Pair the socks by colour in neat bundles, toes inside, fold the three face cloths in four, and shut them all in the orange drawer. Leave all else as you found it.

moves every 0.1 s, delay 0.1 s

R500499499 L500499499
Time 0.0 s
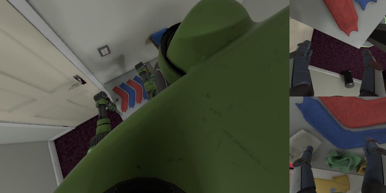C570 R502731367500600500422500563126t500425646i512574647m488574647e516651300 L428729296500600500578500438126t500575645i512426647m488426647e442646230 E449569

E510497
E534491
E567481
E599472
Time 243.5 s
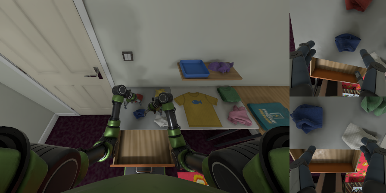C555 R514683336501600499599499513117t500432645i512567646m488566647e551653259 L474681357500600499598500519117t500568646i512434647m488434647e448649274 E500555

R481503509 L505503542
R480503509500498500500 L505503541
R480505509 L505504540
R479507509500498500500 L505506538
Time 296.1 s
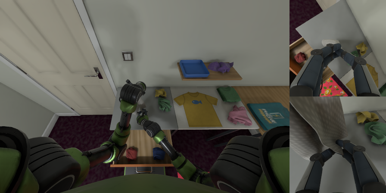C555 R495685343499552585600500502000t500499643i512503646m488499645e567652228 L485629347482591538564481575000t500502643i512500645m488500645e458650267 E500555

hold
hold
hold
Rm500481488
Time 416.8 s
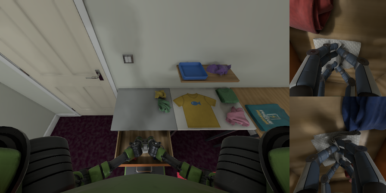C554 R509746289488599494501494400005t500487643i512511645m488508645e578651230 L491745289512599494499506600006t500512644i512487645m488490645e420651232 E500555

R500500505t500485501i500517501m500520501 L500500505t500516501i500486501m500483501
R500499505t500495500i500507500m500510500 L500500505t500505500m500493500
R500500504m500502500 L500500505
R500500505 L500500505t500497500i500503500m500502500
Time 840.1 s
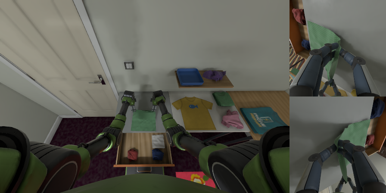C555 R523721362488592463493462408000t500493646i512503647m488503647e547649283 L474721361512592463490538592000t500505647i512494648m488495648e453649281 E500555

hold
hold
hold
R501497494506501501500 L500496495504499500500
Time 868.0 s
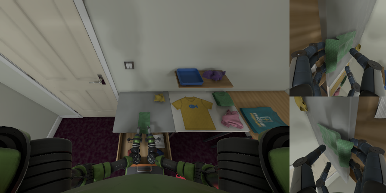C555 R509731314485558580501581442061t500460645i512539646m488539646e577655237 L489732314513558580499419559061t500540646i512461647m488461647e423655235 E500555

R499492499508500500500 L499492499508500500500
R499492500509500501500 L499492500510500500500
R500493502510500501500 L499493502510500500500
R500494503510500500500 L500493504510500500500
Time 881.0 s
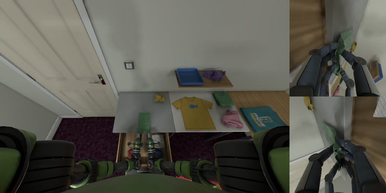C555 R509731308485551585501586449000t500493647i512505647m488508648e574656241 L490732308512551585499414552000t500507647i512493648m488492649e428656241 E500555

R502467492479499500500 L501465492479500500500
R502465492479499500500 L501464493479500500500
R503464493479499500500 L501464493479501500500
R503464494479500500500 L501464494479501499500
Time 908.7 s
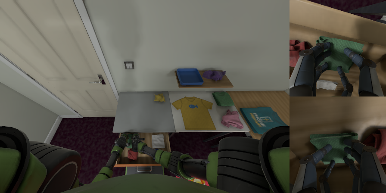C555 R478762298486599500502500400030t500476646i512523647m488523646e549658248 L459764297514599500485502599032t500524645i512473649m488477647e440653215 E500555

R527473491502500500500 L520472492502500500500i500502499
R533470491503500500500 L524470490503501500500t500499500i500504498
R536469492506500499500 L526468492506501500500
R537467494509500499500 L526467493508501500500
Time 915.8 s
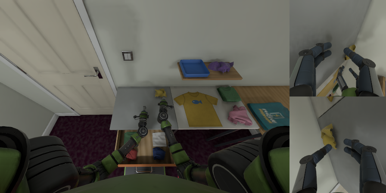C555 R542693376515570569485571431030t500476646i512523647m488523646e554655246 L500698351513563576496423564030t500524646i512476647m488477647e437654236 E500555

R502497550491508503500
R503498550490507503500
R504499547491507503500
R505499543491506503500
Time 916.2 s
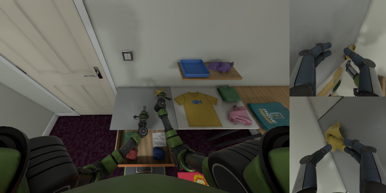C555 R543692391519577561477564427030t500476646i512523647m488523646e550653260 L500698350513563576496423564030t500524646i512476647m488477647e437654236 E500555

R504499536493505502500
R504499528495504501500
R502499517497502501500
R501499508
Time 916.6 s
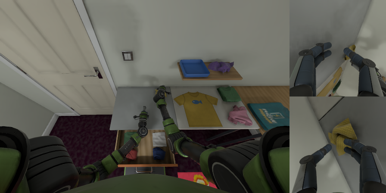C555 R544692404520583553471556423030t500476646i512523647m488523646e547648278 L500698350513563576496423564030t500524646i512476647m488477647e437654236 E500555

hold
hold
hold
R500501502 L498499498
R500504505 L495498496
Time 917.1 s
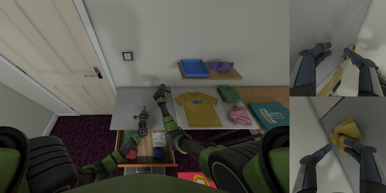C555 R544692406520583552470556422030t500476646i512523647m488523646e546647279 L500698350513563576496423564030t500524646i512476647m488477647e437654236 E500555

R499509509499500500500 L490496493
R499513511 L486495490
R498518510 L483495487499500500500
R498521507 L482495485
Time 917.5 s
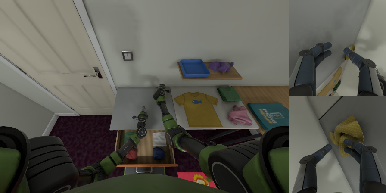C555 R544695408520583551470555422030t500476646i512523647m488523646e546646282 L498697349513563576496423564030t500524646i512476647m488477647e435654234 E500555

R498521502 L481495484
R498519497 L480495483
R496513491 L480496483
R495508485 L480497483
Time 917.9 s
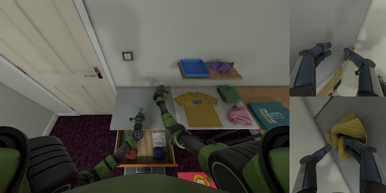C555 R543702410520584551470555422030t500476646i512523647m488523646e545644285 L491696343513564576496424565030t500524646i512476647m488477647e429652226 E500555

R493504480 L482497484
R492501477m500501501 L484498484
R491501474 L486498485500500499500
R490500473 L486499485
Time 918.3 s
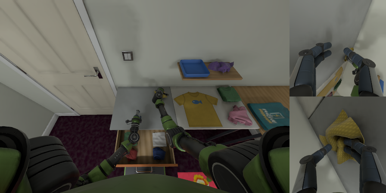C555 R541704404520584551470555422030t500476646i512523647m488522646e545647279 L485695338513564576496424565030t500524646i512476647m488477647e424649221 E500555

R490499473 L487498486500499499500
R491499473 L486499485
R491499473 L486498486501499499500
R490500473 L486499485
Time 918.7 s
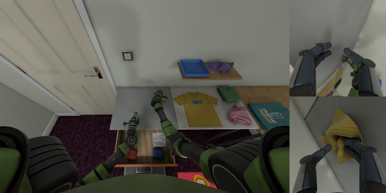C555 R538704395520584551470555422030t500476646i512523647m488523647e546650271 L481695334513564576494424565030t500524646i512476647m488477647e421647216 E500555

R490500473 L486499486500499499500
R490500474 L487499485
R491499475 L487498486
R492500476 L488499487
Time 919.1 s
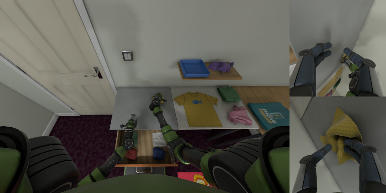C555 R535704388520584551470555422030t500476646i512523647m488523647e547652265 L477694330513564576493424565030t500524646i512476647m488477647e419646213 E500555

R493500480 L490499489
R495500485m500502500 L493499492
Rm500501500 L496499495
hold
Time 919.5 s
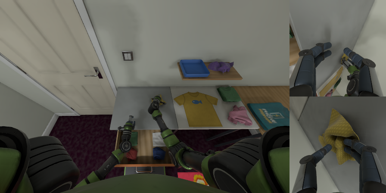C555 R532704381520584551470555422030t500476646i512523647m488523647e548653260 L473694327513564576493424565030t500524646i512476647m488477647e416643210 E500555

R500499498
hold
hold
hold
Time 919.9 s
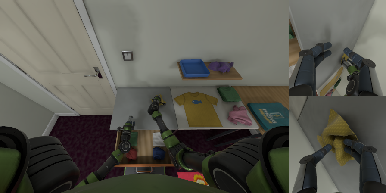C555 R532704380520584551470555422030t500476646i512523647m488523647e548653259 L473694326513564576493424565030t500524646i512476647m488477647e416643209 E500555

hold
R501499499m500499500 L501499499
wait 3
R499499494 L500500497
R497499489500501500500 L499500495
R494500483500502501500 L497501493501500500500
R492500479500503501500 L495500492
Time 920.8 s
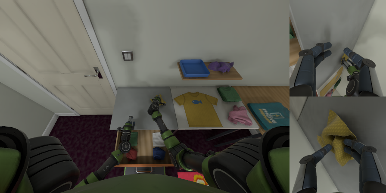C555 R532704379520584551470555422030t500476646i512523647m488522647e548653258 L473694326513564576493424565030t500524646i512476647m488477647e415643209 E500555

R491500474500503500500 L494501492502499499500
R490499472500504500500 L494501491
R490500470500504500500 L493501490
R489500470500504500500 L493501490501500500500
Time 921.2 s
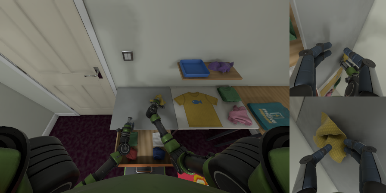C555 R529704371522584550466555423030t500476646i512523647m488522647e550654253 L471695323513563577492423564030t500524646i512476647m488477647e413641207 E500555

R489500470500504500500 L493500490502500500500
R489499470499504500500 L493501490
R489499469 L493501489
R489500469499504500500 L493501490501500500500
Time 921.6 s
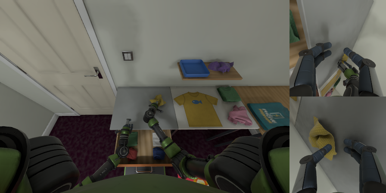C555 R526704362524584549463555425030t500476646i512523647m488522647e551654249 L469695320513561578492423563030t500524646i512476647m488477647e411640206 E500555

R489500469500504500500 L494501490502500500500
R489500470500504500500 L494502490
R489500470500504501500 L494502489
R489499470500504501500 L494502489501500500500
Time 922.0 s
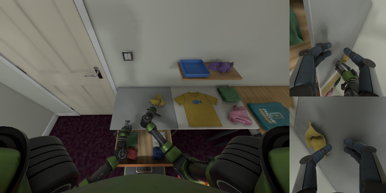C555 R521704351526584548460554426030t500476646i512523647m488522647e554655245 L466696317513560579492421561030t500524646i512476647m488477647e408638204 E500555

R489500469500504500500 L494501489502500500500
R489500469500504500500 L494502489
R489500470500504500500 L494502490
R489499470499504500500 L494502490501500500500
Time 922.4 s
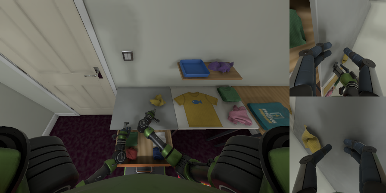C555 R518704343527584547457555428030t500476646i512523647m488522647e555655243 L464696314513559580492421560030t500524646i512476647m488477647e406637204 E500555

R490500470499504500500 L495502490502500500500
R491500469 L495503489
R492500469500503500500 L495504488502500500500
R493499469500503500500 L495504488
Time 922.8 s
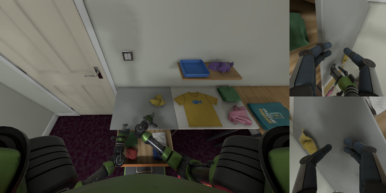C555 R514704332530584545454554430030t500476646i512523647m488522647e558654242 L462697310513558581492420559030t500524646i512476647m488477647e400635206 E500555

R494499471 L495504489502499501500
R495500473500502500500 L496503491502499501500
R497500478 L496503492
R498500482 L497502494501500500500
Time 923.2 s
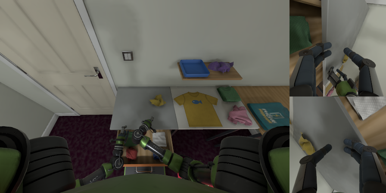C555 R512704322531584545452555431030t500476646i512523647m488522647e560654241 L460698307513556582492418557030t500524646i512476647m488477647e394634213 E500555

R499500488499501500500 L498501496501500500500
hold
hold
L501500499
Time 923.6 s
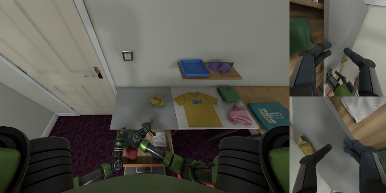C555 R512704319531584544451554431030t500476646i512523647m488522647e561654241 L460699306513555582492418556030t500524646i512476647m488477647e393634215 E500555

hold
hold
hold
hold
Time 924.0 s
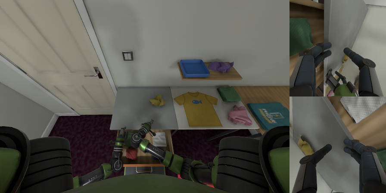C555 R512704319531584544451554431030t500476646i512523647m488522647e561654241 L460699306513555583492418556030t500524646i512476647m488477647e392634216 E500555

hold
hold
R500500500 L501500500
hold
hold
R501500500
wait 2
R502496505500499500500
R504492510500498500500
R507487519500495501500
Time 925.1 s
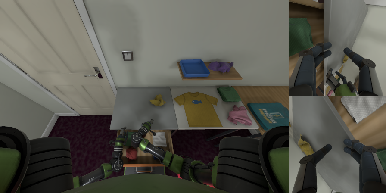C555 R512704320531584544452554431030t500476646i512523647m488522647e560654241 L460699306513555583492418556030t500524646i512476647m488477647e393634216 E500555

R510483526500493501500
R512481533499491501500
R514482537499490501500
R515486540499490501500
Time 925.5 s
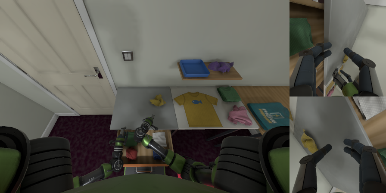C555 R514699328527585545457553427030t500476646i512523647m488522647e561654240 L460699306513555583492418556030t500524646i512476647m488477647e393634216 E500555

R517489542499489501500
R517492543498489501500
R518493544498489501500
R518494544498489501500
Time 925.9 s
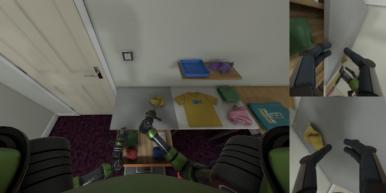C555 R520695344519587546466550420030t500476646i512523647m488522647e559654239 L460699306513555583492418556030t500524646i512476647m488477647e393634216 E500555

R518494544498488501500
R518494544498488501500
R518495544498489501500
R518496545498489501500
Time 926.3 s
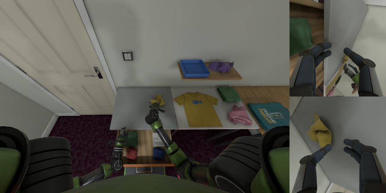C555 R525694357513588545475547415030t500476646i512523647m488522647e557654241 L460699306513555583492418556030t500524646i512476647m488477647e393634215 E500555

R518499544498490501500
R518502544498491501500
R517505544497492501500
R517509542497492501500
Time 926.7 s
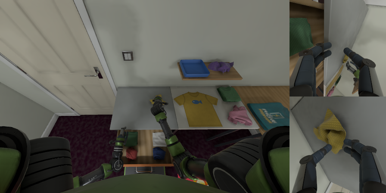C555 R530694371507590543485544411030t500476646i512523647m488522647e553654249 L460699306513555582492418556030t500524646i512476647m488477647e392634215 E500555

R515512538497492500500
R512520528498494500500
R508525518499496500500 L501499499
R504526508
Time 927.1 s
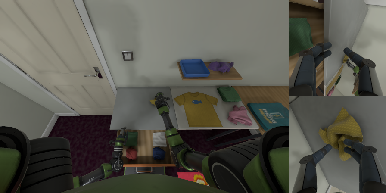C555 R534699383504591540492541409030t500476646i512523647m488522647e551653259 L460699306513555582492418556030t500524646i512476647m488477647e392634215 E500555

R502521503
R501514500501499500500
hold
Rm500501500
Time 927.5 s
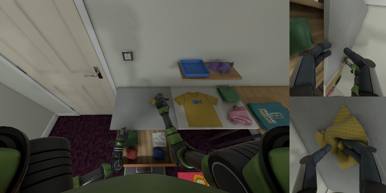C555 R535706384503591541493541409030t500476646i512523647m488522647e551653262 L460699306513555582492418556030t500524646i512476647m488477647e392634216 E500555

hold
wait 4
R500501499
Rm500502500
R500502499
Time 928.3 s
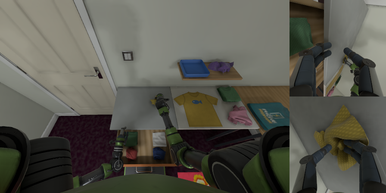C555 R535706384503591541493541409029t500476646i512523647m488522646e551653262 L460699306513555582492418556030t500524646i512476647m488477647e392634216 E500555

R501502499
hold
Rm500503502
hold
R499501497500501500500m500504502
R496502492500503500500
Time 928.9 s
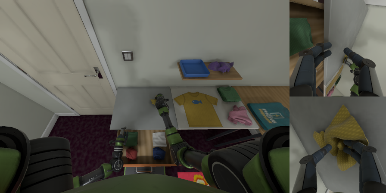C555 R535707384503591541493541409029t500476646i512523647m488521646e551653262 L460699306513555583492418556030t500524646i512476647m488477647e392634216 E500555

R494502487500504500500
R492501483500505500500m500505502
R490501480500506500500m500506502
R489501478500507500500m500507502
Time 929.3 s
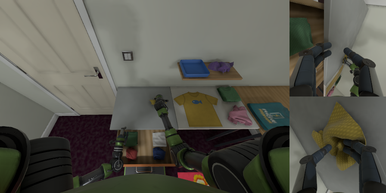C555 R533707381505591541489541409028t500476646i512522647m488520646e551653259 L460699306513555582492418556030t500524646i512476647m488477647e392634216 E500555

R488501477500507500500
R488501476500508500500m500508502
R487501475500508500500m500509502
R487502473500509500500
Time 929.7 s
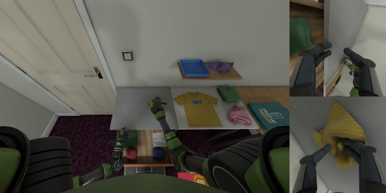C555 R529707374508591540482541411028t500476646i512522647m488521646e551654254 L460699306513555583492418556030t500524646i512476647m488477647e392634216 E500555

R487502472500510500500m500509502
R486502471499510500500m500510502
R486502470499510500500
R486502470500510500500m500511502
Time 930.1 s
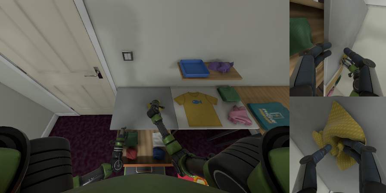C555 R525707366512591540474541413029t500476646i512522647m488521646e551654252 L460699306513555583492418556030t500524646i512476647m488477647e392634216 E500555

R486502469500510500500
R486501469500510500500i500501500m500511502
R486502468499510500500m500511502
R487502468499510500500m500511502
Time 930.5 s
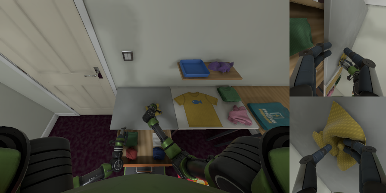C555 R520707356516591538463541417029t500476646i512523647m488522646e552654248 L460699306513555583492418556030t500524646i512476647m488477647e392634216 E500555

R487502468499509500500m500511502
R488502469500509500500
R488502469500509499500m500511502
R489502469500508499500m500511502
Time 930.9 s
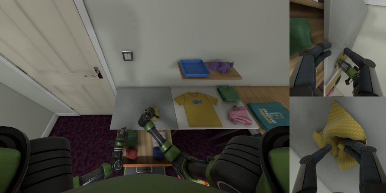C555 R516707347519591536456541420030t500476646i512523647m488522646e552654247 L460699306513555583492418556030t500524646i512476647m488477647e392634216 E500555

R490502470499507500500
R491502470499507500500
R492502472499507500500
R492502473499506500500m500511503
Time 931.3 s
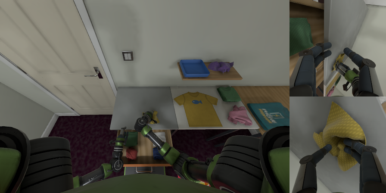C555 R512707337523591534448541425030t500476646i512523647m488523646e553655246 L460699306513555583492418556030t500524646i512476647m488477647e392634216 E500555

R493502474499505500500
R493502475500504499500
R494502477500504499500
R495502479
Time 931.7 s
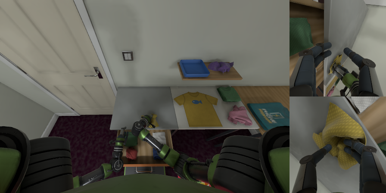C555 R510707329524591533445541428030t500476646i512523647m488523646e554655245 L460699306513555583492418556030t500524646i512476647m488477647e392634216 E500555

R497502483499503500500
hold
hold
R501502497
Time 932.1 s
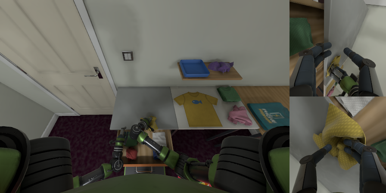C555 R508707324526591532442541430030t500476646i512523647m488523646e554655245 L460699306513555583492418556030t500524646i512476647m488477647e392634216 E500555

hold
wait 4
R502501498500502499500
R502501497500504499500
R503502496500506500500
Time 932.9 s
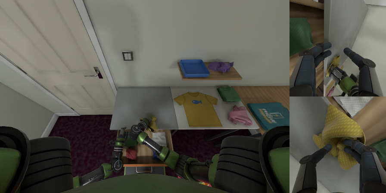C555 R508707323526591532441541430030t500476646i512523647m488524647e554655245 L460699306513555583492418556030t500524646i512476647m488477647e392634216 E500555

R503502495499506500500m500509502
R503502494499507500500
R503501493500507499500
R504501492500506499500
